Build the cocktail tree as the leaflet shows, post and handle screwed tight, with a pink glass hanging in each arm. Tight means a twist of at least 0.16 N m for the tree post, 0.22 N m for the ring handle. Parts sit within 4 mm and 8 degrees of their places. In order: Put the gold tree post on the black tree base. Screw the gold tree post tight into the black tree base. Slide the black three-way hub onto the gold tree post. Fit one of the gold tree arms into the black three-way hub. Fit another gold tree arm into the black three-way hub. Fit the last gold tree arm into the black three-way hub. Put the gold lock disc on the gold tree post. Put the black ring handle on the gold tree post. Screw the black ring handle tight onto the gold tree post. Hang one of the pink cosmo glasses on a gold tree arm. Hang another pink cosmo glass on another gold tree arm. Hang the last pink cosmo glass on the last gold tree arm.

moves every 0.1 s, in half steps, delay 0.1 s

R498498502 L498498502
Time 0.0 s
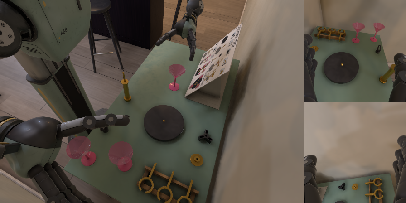C554 R487569268596517478473538412126t500425645i523574647m500574647r477574647e362505294 L530609397460530413409493540126t500576645i523426647m500426647r477426647e500594508

Li500498499r500498499
Li500490495r500490495
Li500486493r500486493
Li500480489r500480489
Li500485491r500485491
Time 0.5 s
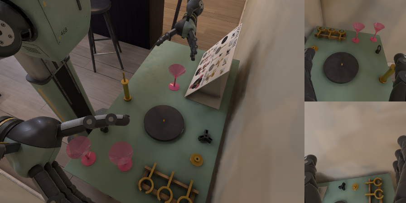C554 R487569268596517478473538412126t500425645i523574647m500574647r477574647e362505294 L530609397460530413409493540126t500576645i523413640m500426647r477413640e500594508

Li500487491r500487491
Li500490492r500490492
hold
hold
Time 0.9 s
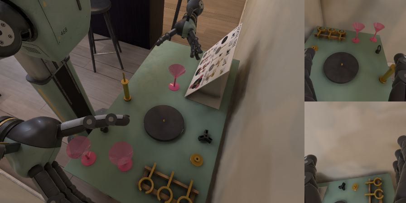C554 R487569268596517478473538412126t500425645i523574647m500574647r477574647e362505294 L530609397460530413409493540126t500576645i523398630m500426647r477398630e500594508

L490504500502502494500t500496500i500499499m500504500r500499499
L478510498504504486500t500493500m500508500
L460518495510506474500t500490500m500510500
L442526493515510464500t500489500m500510500
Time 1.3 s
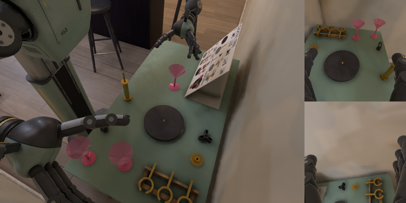C554 R487569268596517478473538412126t500425645i523574647m500574647r477574647e362505294 L526612396461537416409501542118t500569645i523398629m500434647r477398629e499593510

L432532493521518454500t500490500m500510500
L430532491525524448500t500492500m500511500
L430532489527526446500t500494500m500511500
L432532489527530448500t500494500m500511500e537458471
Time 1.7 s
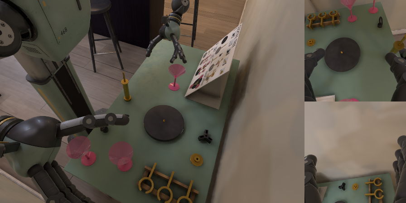C554 R487569268596517478473538412126t500425645i523574647m500574647r477574647e362505294 L511620394468564431422524558095t500559646i523398629m500446647r477398629e502590509

L432530491529534453500t500494499m500511500e547436461
L430530491531536453500t500493499m500511500e555428441
L428532491533540455500t500492499m500512500e559426419
L428532493535542459500t500492500m500511500e560412395
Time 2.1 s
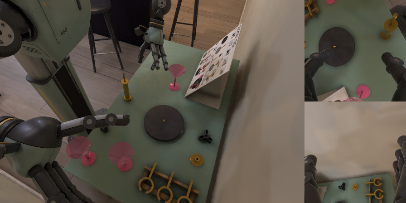C554 R487569268596517478473538412126t500425645i523574647m500574647r477574647e362505293 L497627392479587456452531582076t500552645i523398629m500459647r477398629e513575496

Re502502498 L432530493535542465500t500491500m500505500e552406371
L430530493537544467500t500491500m500505500e543398345
L432530497536540473500t500491500e523402336
L436528501532536479500t500491500e499410342
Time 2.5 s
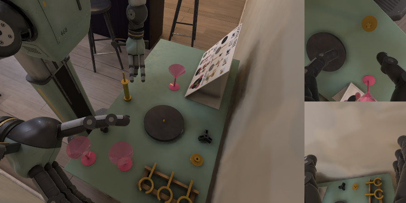C554 R487569268596517478473538412126t500425645i523574647m500574647r477574647e362505294 L482635391493599485487514598059t500543645i523398629m500466647r477398629e522554465

L448522503524528484500t500496500e488434376
L466514505516518490500t500495500e483458416
L480508506510510496500t500499500m500502500e491478454
Lt500494499i500502502m500510498r500502502
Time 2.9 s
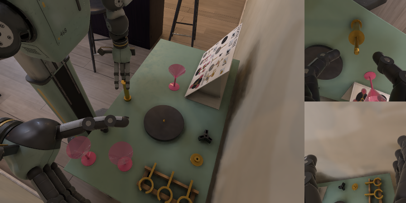C554 R487569268596517478473538412126t500425645i523574647m500574647r477574647e362505294 L475639391500600499502501600053t500538645i523398629m500467647r477398629e519544446

Lt500499500i500499500m500500499r500499500
Lt500497500m500498500
Lt500499500
hold
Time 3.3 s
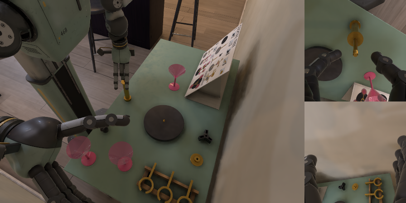C554 R487569268596517478473538412126t500425645i523574647m500574647r477574647e362505294 L474639391500600500503500600049t500535645i523398630m500468646r477398630e519543444

hold
L496498504m500499500
hold
L498498504
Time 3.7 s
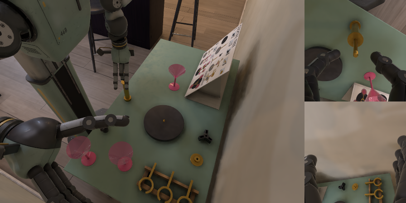C554 R487569268596517478473538412126t500425645i523574647m500574647r477574647e362505294 L474639392500600500503500600050t500535645i523398630m500467647r477398630e519543444

hold
hold
L496518502e498494492
L494538500e496498480
L494550500e500518478
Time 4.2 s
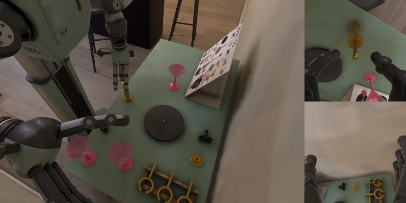C554 R487569268596517478473538412126t500425645i523574647m500574647r477574647e362505294 L474643391500600500503500600050t500535645i523398630m500467647r477398630e518543442

L494554500498502500500e504536482
L496552502e504538486
L498542504
L498532504
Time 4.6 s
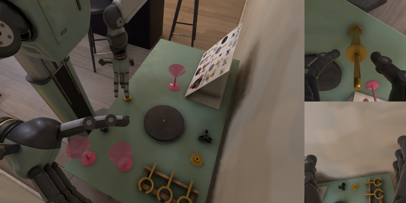C554 R487569268596517478473538412126t500425645i523574647m500574647r477574647e362505294 L473654391500600500504500600050t500535645i523398630m500467647r477398630e519550439

L498524504
L498512502
hold
R498498502
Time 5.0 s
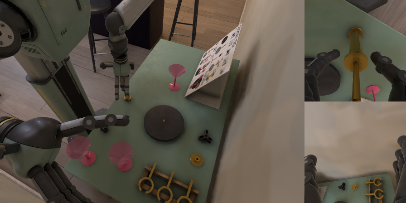C554 R487569268596517478473538412126t500425645i523574647m500574647r477574647e362505294 L473657391500600500504500600050t500535645i523398630m500467647r477398630e519553438

Lt500497500m500503500
Lt500493500m500507500
L500500502t500490500m500510500
Lt500488500m500512500
Lt500488500m500512500
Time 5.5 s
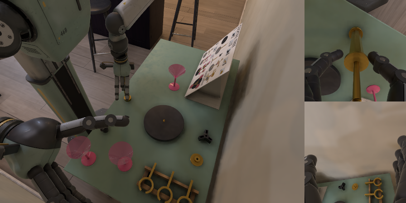C554 R487569268596517478473538412126t500425645i523574647m500574647r477574647e362505294 L473657391500600499504501600033t500527645i523398630m500476647r477398630e519553438

Lt500498499m500503499
Lt500493498i500501501m500511496r500501501
Lt500487495i500504503m500520491r500504503
Lt500481493i500507506m500526488r500507506
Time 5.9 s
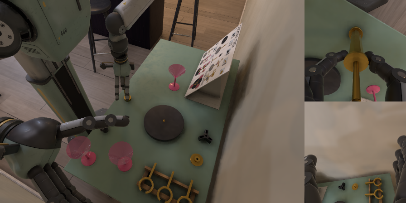C554 R487569268596517478473538412126t500425645i523574647m500574647r477574647e362505294 L473657391500600499504501600021t500522644i523399631m500483645r477399631e519553438

Li500507506m500524489r500507506
Lt500482493i500506505m500525489r500506505
Li500507505r500507505
hold
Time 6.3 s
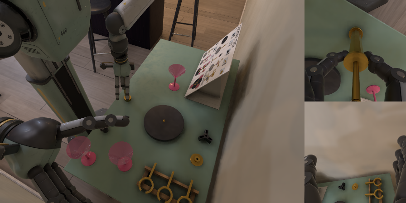C554 R487569268596517478473538412126t500425645i523574647m500574647r477574647e362505294 L473657391500600499504501600020t500521644i523407637m500483645r477407637e519553438

hold
Li500504502r500504502
hold
Li500504502r500504502
Li500505503r500505503
Li500506503r500506503
hold
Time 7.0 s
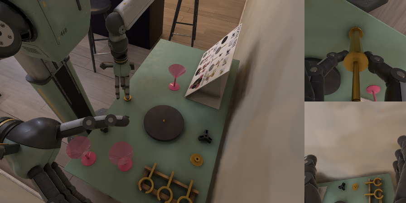C554 R487569268596517478473538412126t500425645i523574647m500574647r477574647e362505294 L473657391500600499504501600020t500521644i523417643m500483645r477417643e519553438

hold
Li500503501r500503501
hold
L498498504
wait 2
L500486502
L504474502500498500500
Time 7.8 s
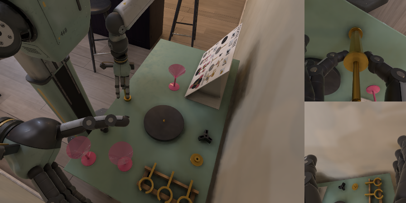C554 R487569268596517478473538412126t500425645i523574647m500574647r477574647e362505294 L473657391500600499504501600020t500521644i523422645m500483645r477422645e519553438

L520470490500492500500
L538470479500486500500
L557470467500476500500
L565472461500466500500
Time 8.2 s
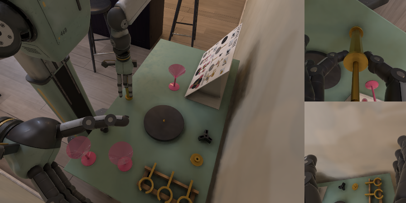C554 R487569268596517478473538412126t500425645i523574647m500574647r477574647e362505294 L479651388500600500496500600020t500521644i523422645m500483646r477422645e519548442

L569474457500464500500
L569478457500464498500e496486494
L569478455500464498500e494484486
L569480455498464498500e488470480
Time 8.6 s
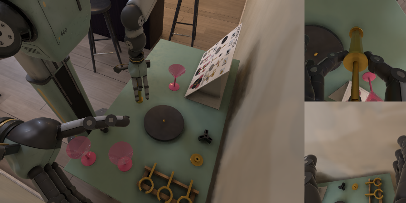C554 R487569268596517478473538412126t500425645i523574647m500574647r477574647e362505294 L494647378500600500469500595020t500521644i523422645m500483646r477422645e519546441

L569482457498464498500e488476476
L571484455498464500500e490490474
L571488455500466500500
L569490457500468498500
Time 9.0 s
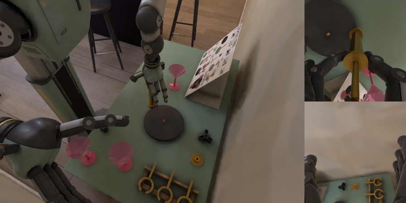C554 R487569268596517478473538412126t500425645i523574647m500574647r477574647e362505294 L510643368500600500445500583020t500521644i523422645m500483646r477422645e517543435

L563494459498476498500
L551498467498486500500
L536500477
L524500484500498498500
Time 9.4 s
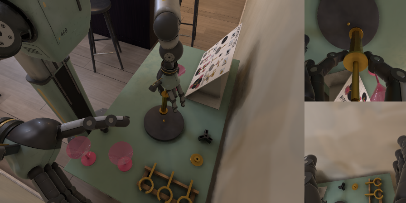C554 R487569268596517478473538412126t500425645i523574647m500574647r477574647e362505294 L523643359500600500432500574020t500521644i523422645m500483646r477422645e515545429

L510498494
L502496500
hold
hold
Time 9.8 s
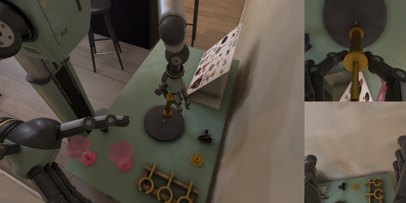C554 R487569268596517478473538412126t500425645i523574647m500574647r477574647e362505294 L525643358501600500432500573020t500521644i523422645m500483646r477422645e515546427

L490504494498500500500
L484512486498500498500
L482516484498500498500e494508482
L484514486e494508482
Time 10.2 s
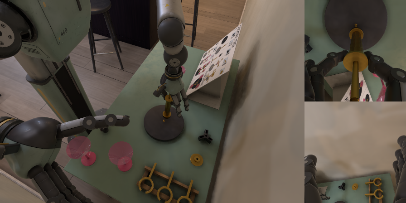C554 R487569268596517478473538412126t500425645i523574647m500574647r477574647e362505294 L523645355501600499432502573020t500521644i523422645m500483646r477422645e514547425

L490514494e496510486
L494512498498500500500e498508492
Le500506498
L498498504
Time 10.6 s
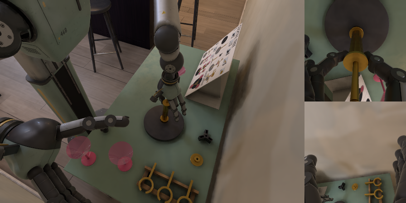C554 R487569268596517478473538412126t500425645i523574647m500574647r477574647e362505294 L522649353501600498432502573020t500521644i523422645m500483646r477422645e514549424

hold
hold
hold
L498498502
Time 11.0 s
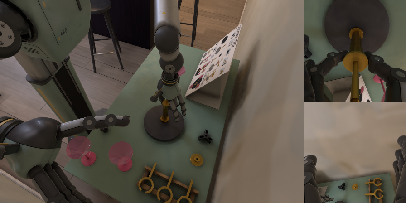C554 R487569268596517478473538412126t500425645i523574647m500574647r477574647e362505294 L522649354501600498432502573020t500521644i523422645m500483646r477422645e514549424

L498500502
L498502502
L500502502
L500504504
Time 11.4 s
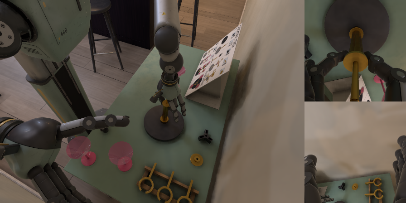C554 R487569268596517478473538412126t500425645i523574647m500574647r477574647e362505294 L522650353501600498432502573020t500521644i523422645m500483646r477422645e514549424

L498504504
L498504504
L498504502
L498504502
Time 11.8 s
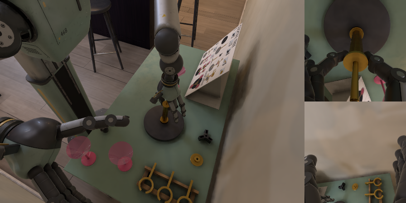C554 R487569268596517478473538412126t500425645i523574647m500574647r477574647e362505294 L522651354501600498432502573020t500521644i523422645m500483646r477422645e514550423

L498496502
L500496502
hold
hold
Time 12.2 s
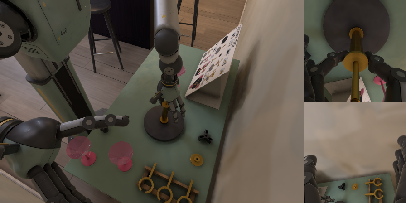C554 R487569268596517478473538412126t500425645i523574647m500574647r477574647e362505294 L522651354501600498432502573020t500521644i523422645m500484646r477422645e514550424

hold
hold
L500498502500504500500
L500500502500524500500
L498500502500550498500
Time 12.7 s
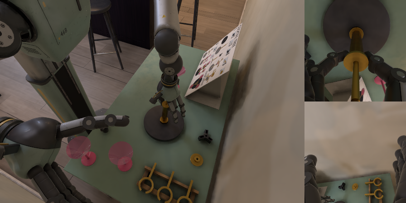C554 R487569268596517478473538412126t500425645i523574647m500574647r477574647e362505294 L522651354501600498438502578020t500521644i523422645m500483646r477422645e514550423

L498500502500578500500
L498500502500598500500e488474486
L498500502500608500500
L498500502500608500500e484470484
